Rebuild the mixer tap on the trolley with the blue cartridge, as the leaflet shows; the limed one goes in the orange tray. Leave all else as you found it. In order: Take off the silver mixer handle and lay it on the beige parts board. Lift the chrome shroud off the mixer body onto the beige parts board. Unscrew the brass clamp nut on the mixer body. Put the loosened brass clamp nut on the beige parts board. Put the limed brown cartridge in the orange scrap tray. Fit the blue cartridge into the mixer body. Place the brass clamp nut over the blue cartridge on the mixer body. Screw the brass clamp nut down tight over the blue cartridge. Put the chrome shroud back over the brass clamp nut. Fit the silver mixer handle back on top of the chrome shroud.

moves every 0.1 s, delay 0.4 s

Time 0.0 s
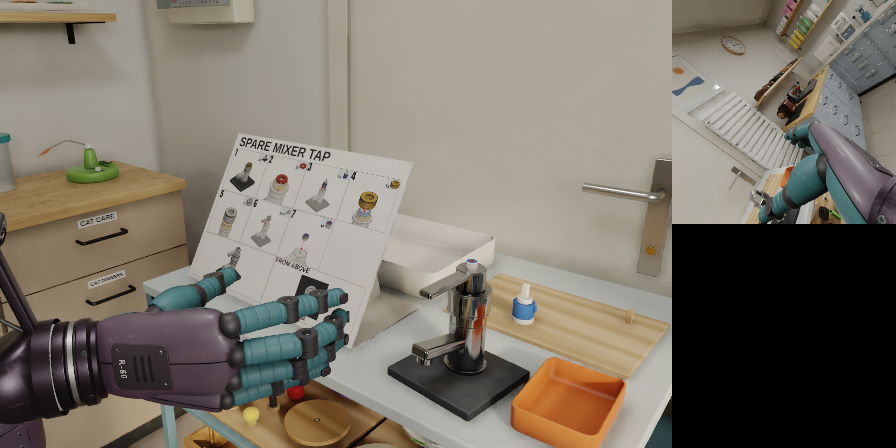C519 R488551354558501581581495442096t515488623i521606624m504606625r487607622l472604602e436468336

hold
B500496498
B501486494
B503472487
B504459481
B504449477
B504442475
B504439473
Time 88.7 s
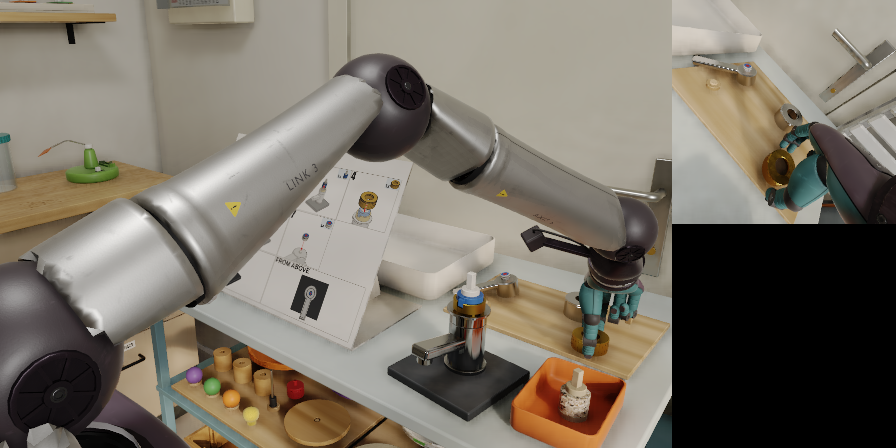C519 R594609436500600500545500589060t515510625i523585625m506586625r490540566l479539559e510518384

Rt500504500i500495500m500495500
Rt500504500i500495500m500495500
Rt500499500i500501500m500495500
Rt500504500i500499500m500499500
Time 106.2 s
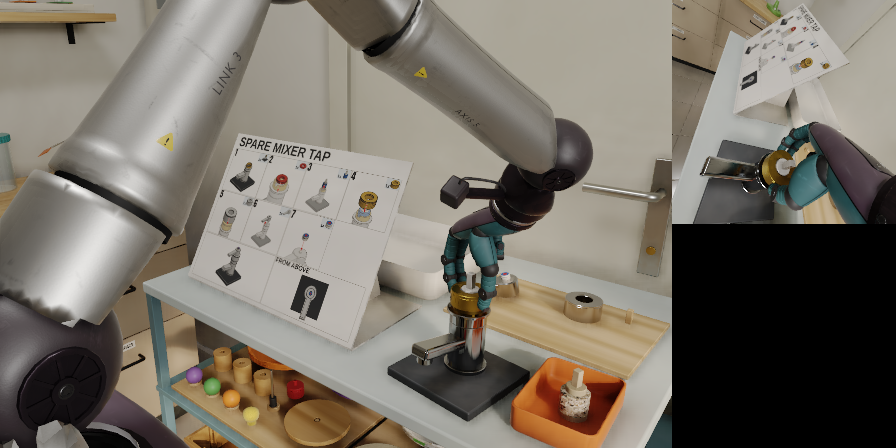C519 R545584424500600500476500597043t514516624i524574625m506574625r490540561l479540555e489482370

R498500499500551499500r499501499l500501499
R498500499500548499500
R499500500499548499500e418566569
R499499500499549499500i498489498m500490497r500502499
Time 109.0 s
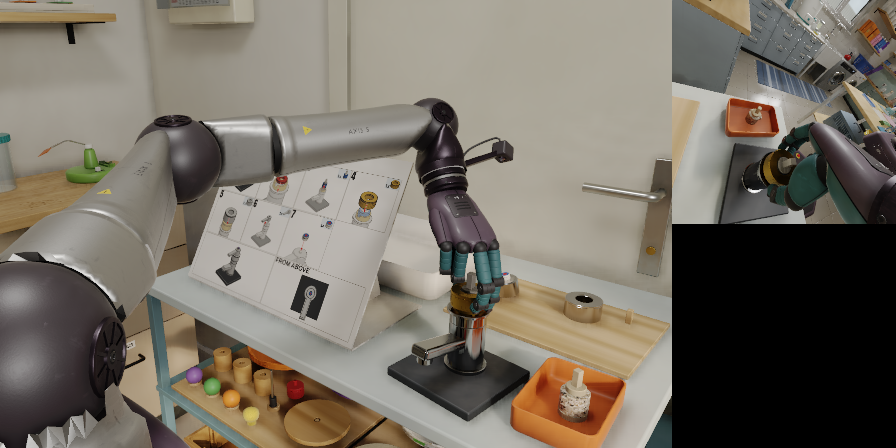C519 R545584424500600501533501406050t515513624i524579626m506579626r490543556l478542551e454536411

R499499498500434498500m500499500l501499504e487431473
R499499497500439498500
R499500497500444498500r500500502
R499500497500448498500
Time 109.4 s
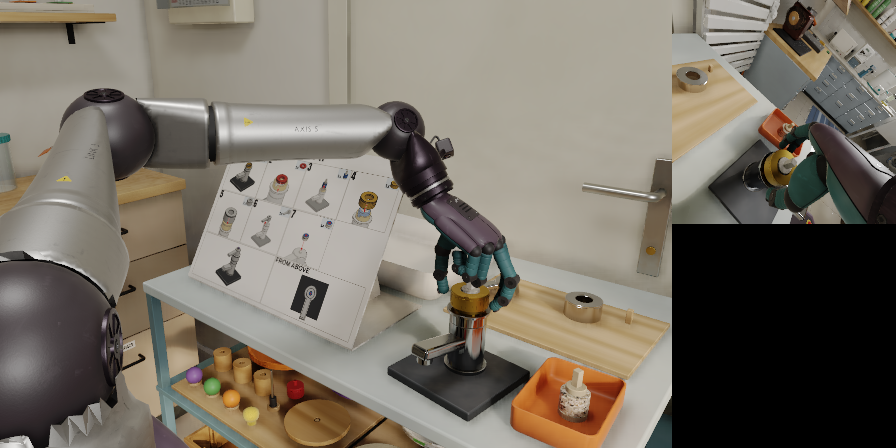C519 R545584424498600501589502454060t515509624i524584626m506585626r490541561l478540557e437528408

R499500499500450499500
R499498500500451499500r500499501e579432432
R500495500501451499500e575453438
R500494501502446499500e567472449
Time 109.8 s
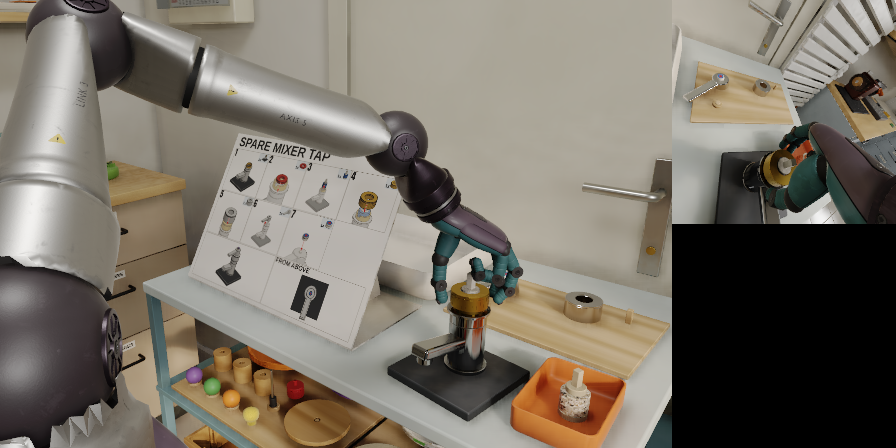C519 R545585423499600500598501521060t515509624i524584626m506584626r490541565l479539559e437503398

R500494501502439499500e561489465
R500495501502433499500e556504480
R501496500502430500500e553515493
R500498499502428501500e552525502
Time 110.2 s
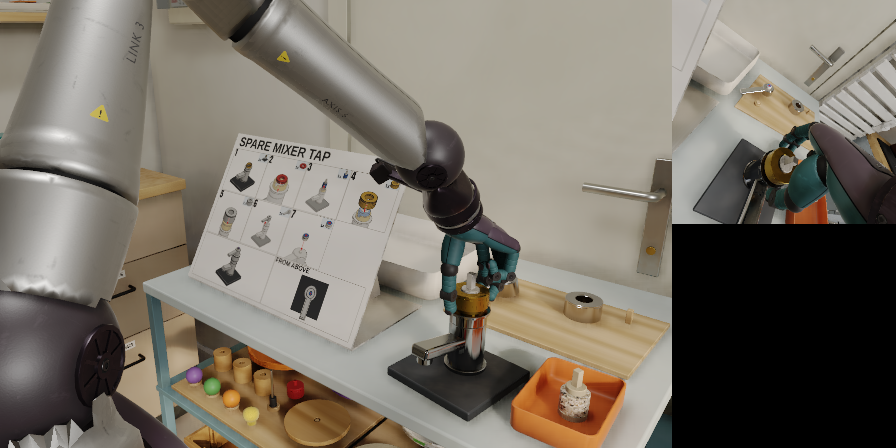C519 R544586423499600498572502569060t515509624i524584626m506584626r490540566l479539559e462479378

R500499498501427501500
R500499497501427502500
R500499496500427502500e544542515
R500500496500433502500e536542517
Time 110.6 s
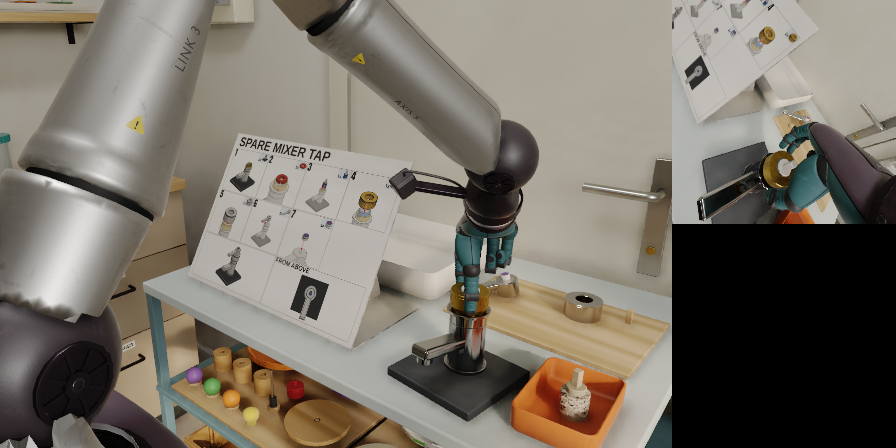C519 R545584424501600499506501600060t515509624i524584626m506584626r490540566l479539559e480478370

R500500497500442501500t500501500m500499500e527538518
R500500497499458501500t500512500i500489500m500488500
R499499498499475501500m500488500
Rt500511500i500488500m500488500
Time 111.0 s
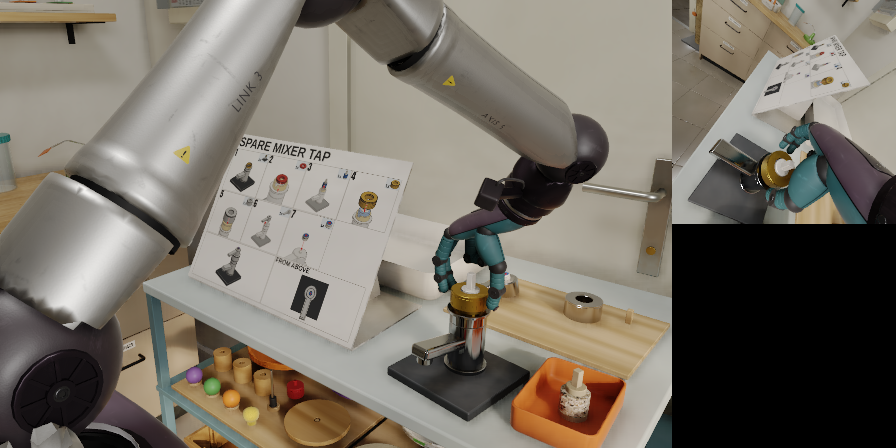C519 R545584424501600500430501572060t515509624i524584626m506584626r490540566l479539559e495488372

Rt500500499i500498499m500499499
R500500498500509500500t501507499i499497499m500496498r500500499l500500499
R500500498500523500500t501515497i499494498m500494497r500500497l500500497
R500499498500541500500t501519497i499492499m500492498l501500497
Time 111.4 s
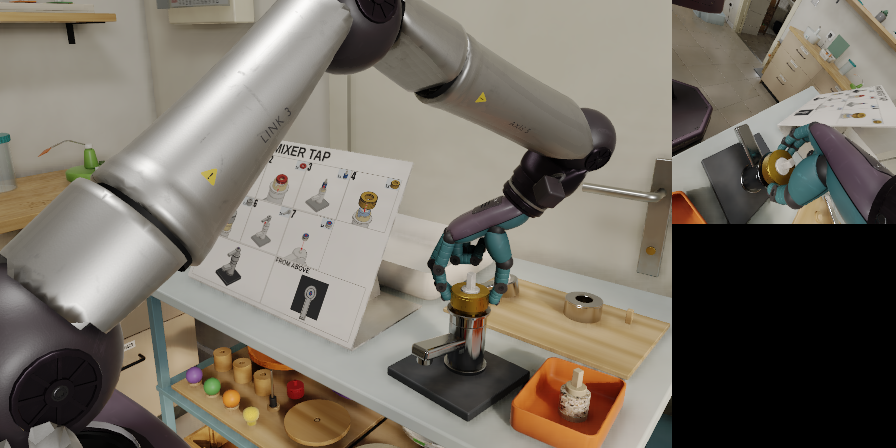C519 R545584423501600500406500534045t515516625i524576626m506576626r490540566l479539559e502497377

R500499499500555500500t502518497m500491498r500500497e477468486
R500499499501565500500i499491499m500490498r500500497l501501497
R499499499501570500500
R499499499500573500500t503518497r500500497l500500498e455464488
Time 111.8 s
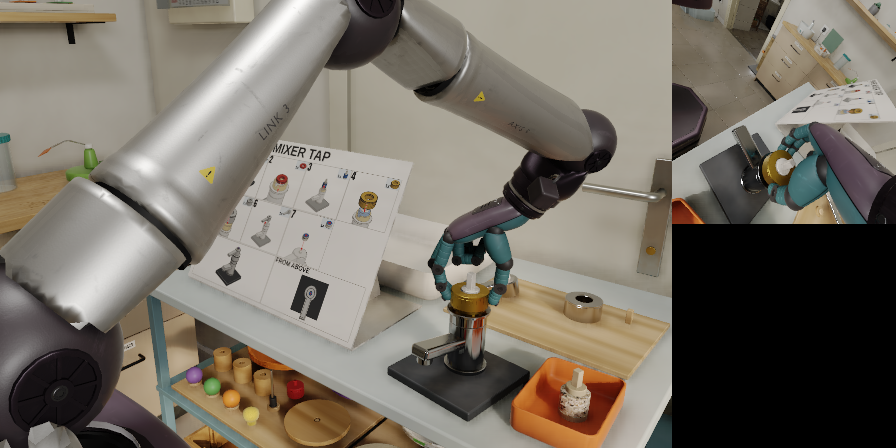C519 R545584423500600500411500546044t514516624i524575625m506575625r490540564l479539558e502497376

R499499499500573500500r500501497l500500498
R499499499500571500500
R499499498500568499500e450483503
R499500498500564499500r499501498l500501499
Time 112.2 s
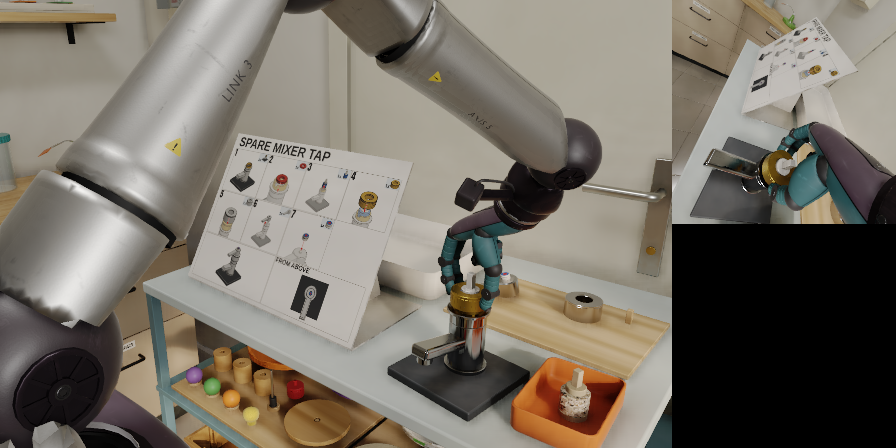C519 R545584424500600500464500593043t514516624i524574625m506574625r490540560l479540554e493485371

R498500498500558499500
R498501499500552499500e435520543
R498501499500549499500r500501499l500501499
R499500500499548499500
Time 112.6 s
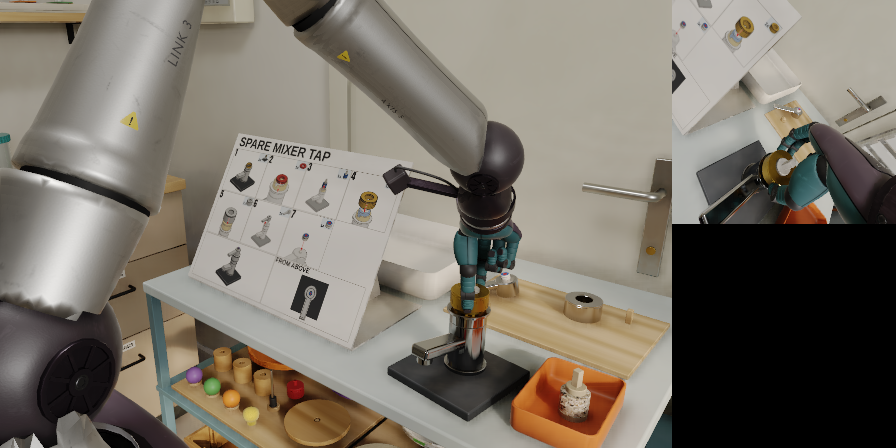C519 R545584423499600500542501591043t514516624i524574626m506575626r490541558l479540553e478476369

R499500500499549499500
R499499501499551499500
R498499501499554499500e449602551
R499499500499558499500
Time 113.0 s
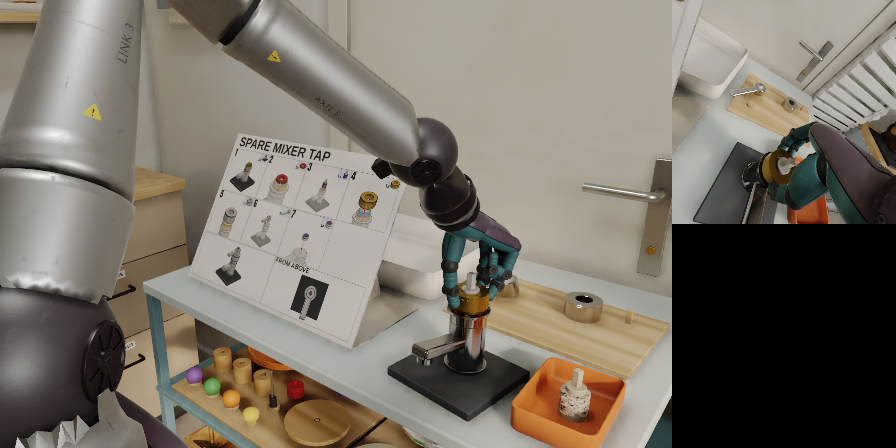C519 R545585423499600501586501550043t515517624i525575626m506575626r490542556l478541551e458480380

R499499500499563499500
R499500500498568499500e521569524
R499500500498571500500
R499500500498572500500e558535513
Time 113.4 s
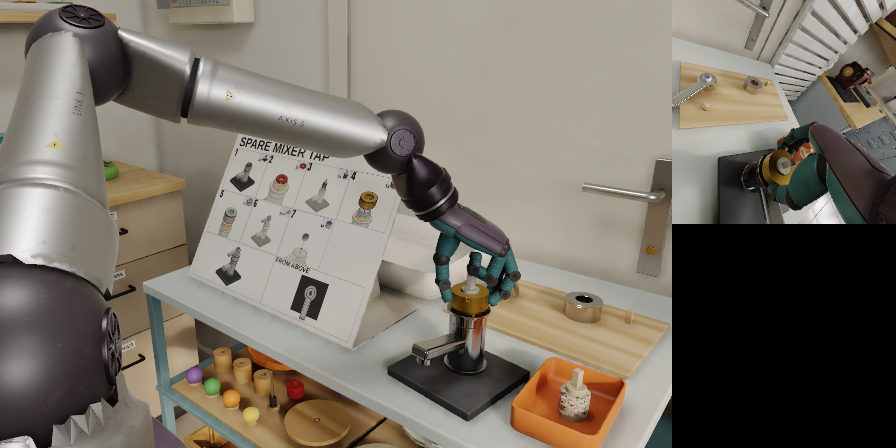C519 R545584423499600501600501494043t515517624i525575626m506575626r490542556l478541551e435507400

R499500499499565500500
R499500499499555500500t505517497i498490498r500501500
R499500499499536501500
R499500499499519501500
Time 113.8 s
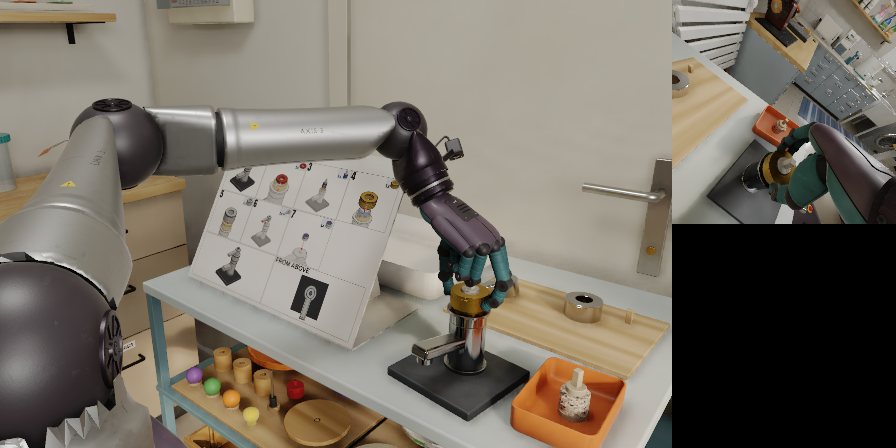C519 R545584423500600501568501427043t513517624i525575626m506575626r490542556l478541551e438531409

hold
hold
hold
hold
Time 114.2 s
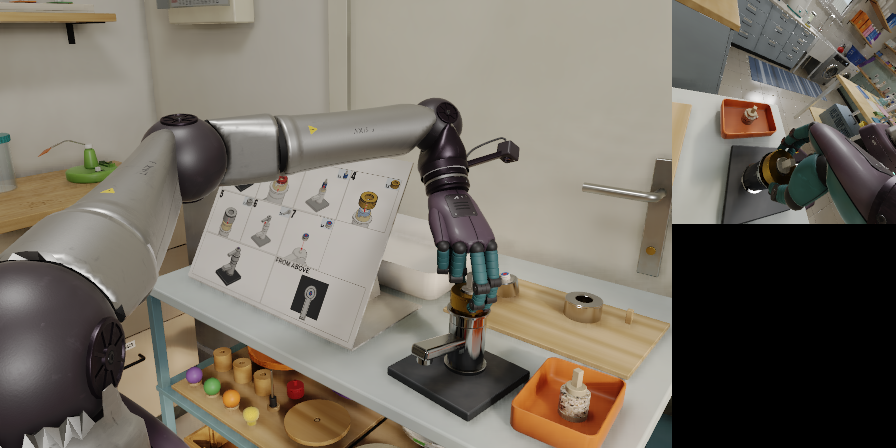C519 R545584423501600500517500402043t514517624i524575626m506575626r490543556l478541551e456536411

R500500499500499501500t502510499i499495499m500495499
R500500499500496501500t500501500i500499500m500499500
R500500499500485500500t500498500i500502500m500502500e484502501
R500500500500471500500t500496500i500504500m500504500
R500499500500453500500t500492500i500509500m500509500r500499502l500499501e451498499
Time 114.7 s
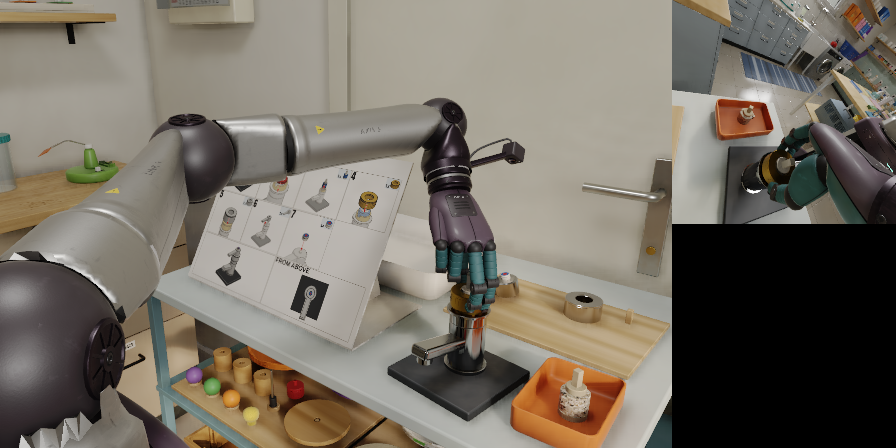C519 R545584423501600500514500401043t515517624i524575626m506575626r490543556l478541551e458536411

R500498499500440500500t500494500m500508499r500498503l500499503
R499498498500432499500t500497500i499504500m500504499r500497504
R499498498500429499500r500499506l501499505e450461484
R499499498500431498500i500499500
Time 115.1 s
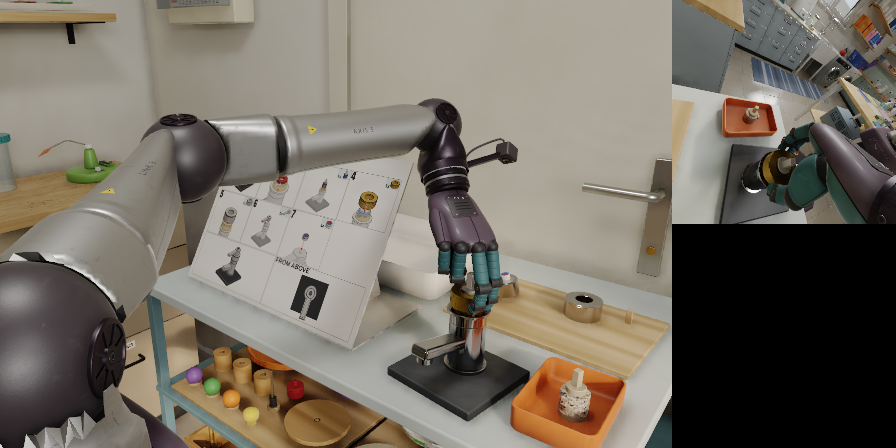C519 R545585423500600500528500404048t515515624i524578626m506578626r490543556l478541551e454536411

R500499497500435498500r500500504l500500503
R500499497500440498500l500500502
R500499497500445498500r500500502e536409456
R500499497500448499500
